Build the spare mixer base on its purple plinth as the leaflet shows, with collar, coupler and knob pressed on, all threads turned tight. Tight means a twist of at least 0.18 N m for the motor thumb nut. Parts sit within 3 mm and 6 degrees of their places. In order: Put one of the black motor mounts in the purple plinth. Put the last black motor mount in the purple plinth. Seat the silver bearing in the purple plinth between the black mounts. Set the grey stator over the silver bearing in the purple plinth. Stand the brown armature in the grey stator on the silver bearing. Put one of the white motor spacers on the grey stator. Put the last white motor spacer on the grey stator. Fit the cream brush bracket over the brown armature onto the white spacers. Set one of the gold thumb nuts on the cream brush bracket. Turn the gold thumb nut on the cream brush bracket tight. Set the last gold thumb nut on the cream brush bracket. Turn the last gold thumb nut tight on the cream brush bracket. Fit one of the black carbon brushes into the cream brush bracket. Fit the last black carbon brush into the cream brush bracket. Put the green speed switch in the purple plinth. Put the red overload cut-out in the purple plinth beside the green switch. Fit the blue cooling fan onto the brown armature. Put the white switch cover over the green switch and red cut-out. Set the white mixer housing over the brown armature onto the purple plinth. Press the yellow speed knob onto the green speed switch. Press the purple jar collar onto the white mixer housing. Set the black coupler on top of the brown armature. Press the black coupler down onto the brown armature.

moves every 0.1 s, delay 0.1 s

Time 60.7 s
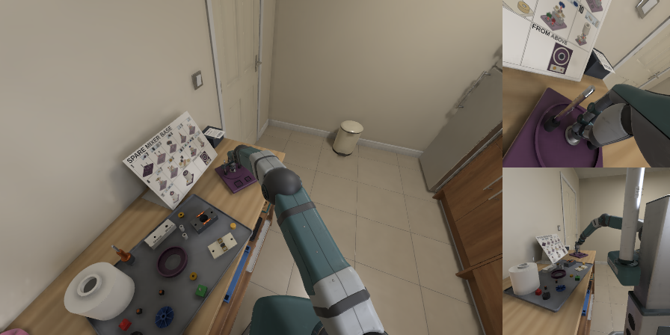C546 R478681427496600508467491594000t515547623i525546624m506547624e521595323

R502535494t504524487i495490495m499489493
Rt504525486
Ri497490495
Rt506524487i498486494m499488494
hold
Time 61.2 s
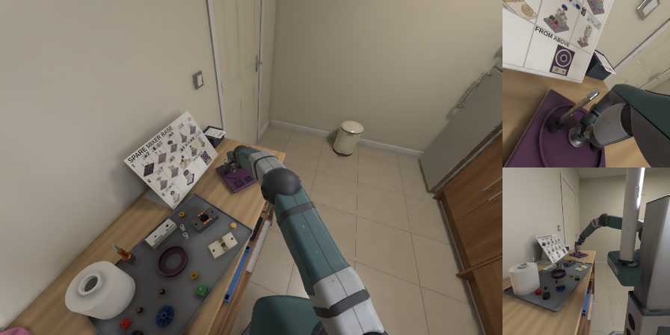C546 R478681427495600508467491594000t513548622i520546624m506547623e521595323

R504533495i498489494
R502525496t503516492i498495497m499492496
R502515496t503516493i497496497
R502505497t504523487i496491495m500489493
R502494498
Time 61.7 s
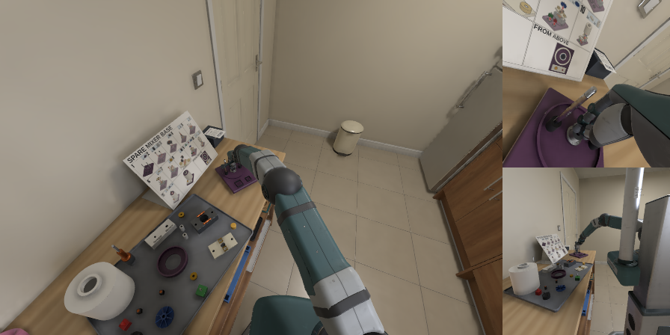C546 R479681426496600506467493594000t514549621i524546624m503547623e522594322

R502484500i496488494
R501478501t503515493i498491496m501492496
R501486500t501507496i499496498m500496498
R500496501t499499500i499500501m500500501
Rt498493501i501503501m501502501
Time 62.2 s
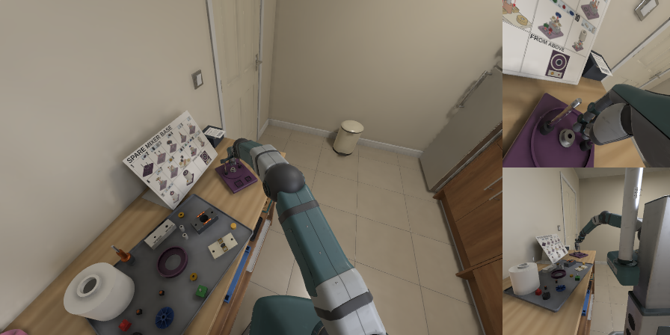C546 R479674425497600504466495594000t515551621i524547624m504547623e522589320

Ri501502501m501502502
R500498499t498493501i502502501m500503502
R500487499t497485503i503511503m500512504
R500474500t496467503i504527504m500528504
R500461498t497458502i502535502m499537503
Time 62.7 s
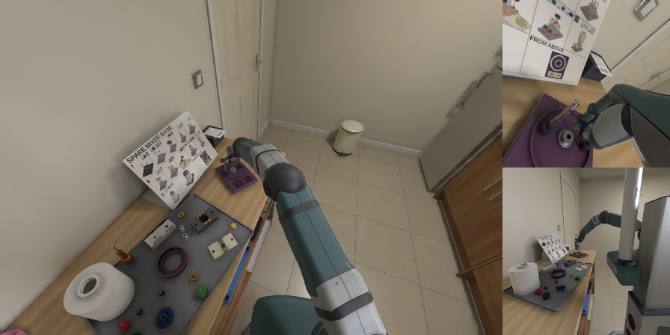C546 R479672424497600504466495594000t516546621i527552626m505549625e523588319

R499456493500499500500t499469499i500528500m500524499
R494463479500497499500t501483499i499519498m501517498
R489477465500495499500t501494500i498513498
R486495457500494499500i498509498m501505499
R485508454499494499500t501500500i499509497
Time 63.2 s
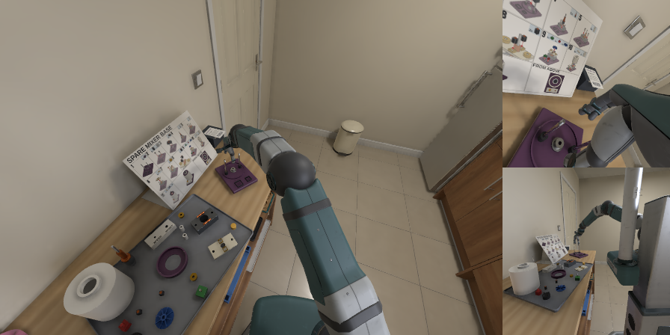C546 R477654418498600505464495593065t513504623i527583629m505587627e523572311

R485514453499494499500t501500500i499507497m500500499
R485514453499493499500
R485514452499493498500t501501501i499498498m501499500
R485515453499493498500t501501501
R484515453499492499500
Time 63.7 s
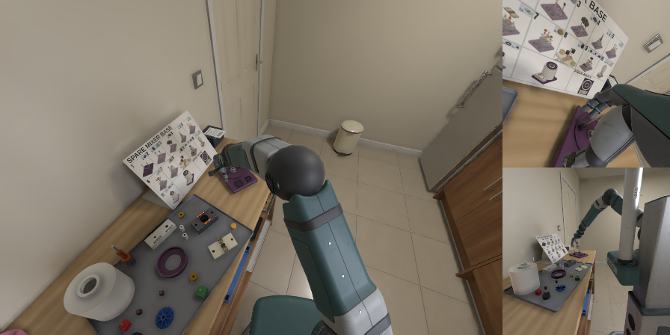C546 R470659394499600504453496588072t514504624i525592626m506589625e521559300

R484514453500492499500
R484514452500492499500
R484515453499492499500
R486514458499492499500
R488514464499493499500
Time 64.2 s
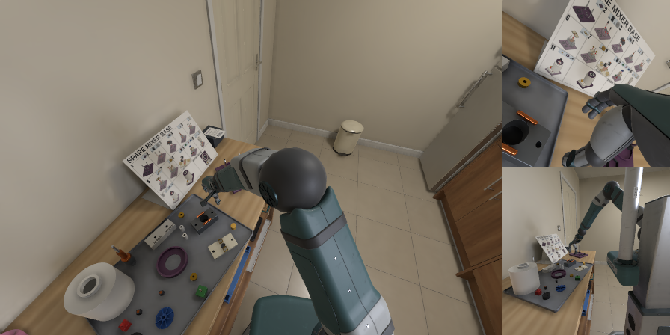C546 R461667366501600504439497579069t515505624i524589625m507589626e517554291

R491514474499495499500
R494513484500497500500
R496508493
hold
R500500499
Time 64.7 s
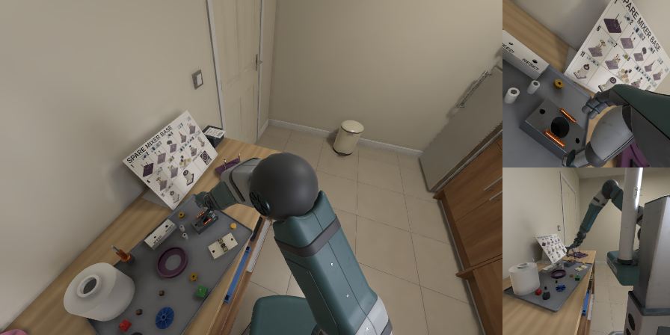C546 R457674354502600505433498574069t515505624i524589625m507589626e514554289

hold
R499501499
R495507497500499499500
R492514495500498499500
R490519494500498500500
R491519495500498500500
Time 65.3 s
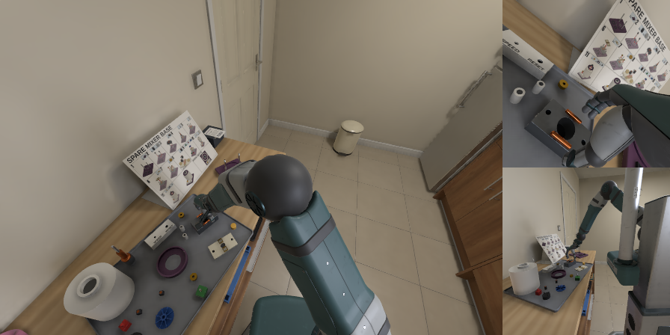C546 R456676353502600504432498573069t515505624i524589625m507589626e512556290

R495516496
R498513497
R499507499
hold
R500500500
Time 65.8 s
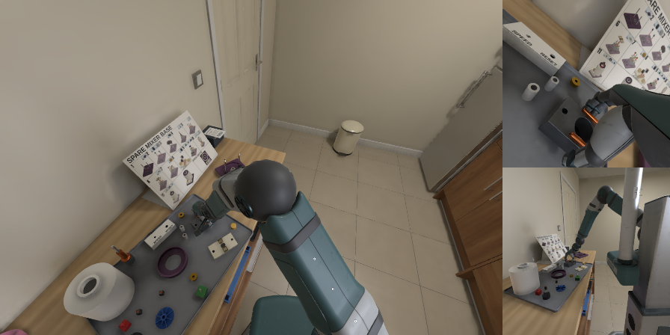C546 R453685351502600504430499571069t515505624i524589625m507589626e508560293

hold
Rt500505500i500495500m500495500
hold
Ri500494500m500495500
Rt500504500i500495500m500495500
Rt500504500i500495500m500495500
Rt500504500i500495500m500494500
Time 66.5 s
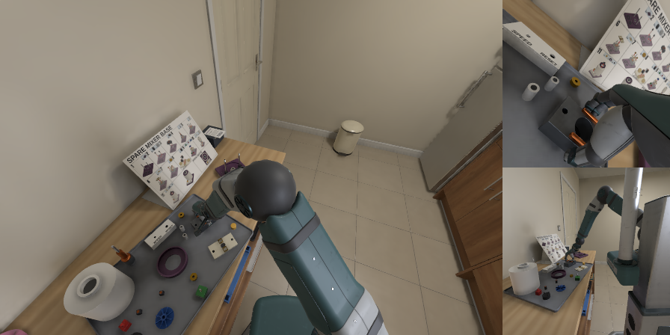C546 R452685351502600504430499571057t515510624i524582625m507582626e508560293

Rt500499500i500499500m500499500
Rt501510500i499496500m500496499
Rt501521497i499492499m499491497
Rt502528495i499488498m499488496
Ri499488498
Rt502527495i499485498m500486497
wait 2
R508491504500501500500
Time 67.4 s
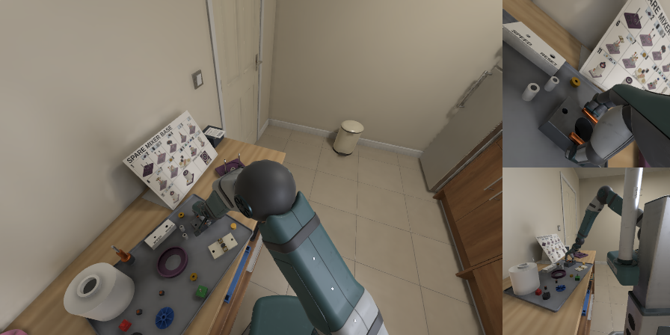C546 R452685351502600504430499571050t515513625i524578625m507579625e508560293

R516482508500503500500
R522472512500505501500
R527462515500506500500
R530460516500506500500
R531462516500507500500
